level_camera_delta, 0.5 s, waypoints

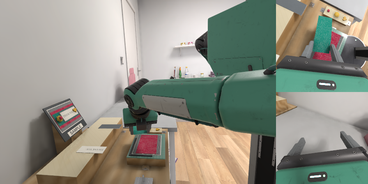R 124 248 1105, -96 28 -3, -14 -38 91, 110. L -11 254 546, -5 81 59, 100 -1 9, 52. Base. Camera 354, -1 19 98, 100 7 0

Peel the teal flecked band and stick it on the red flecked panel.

R500500500 L518533460500530500497 B500500500
